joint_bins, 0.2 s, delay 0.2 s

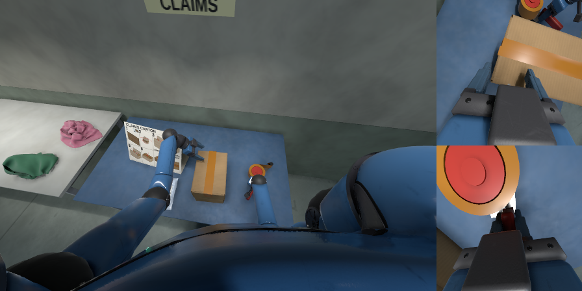R joints 14 -15 90 -8 -62 34, 361 -314 39, 20 -18 -96, -70 -71 -2, 26. L joints -10 27 66 39 -92 -89, 567 -11 225, -11 -62 -78, -98 18 0, 75. Torso joints 826. Base. Head -12 56. Camera 104 -16 980, 54 -12 -83, -21 -98 0

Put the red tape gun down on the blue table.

128 128 128 128 128 128 0 128 128 127 128 128 128 204 128 131 127 128 128 128
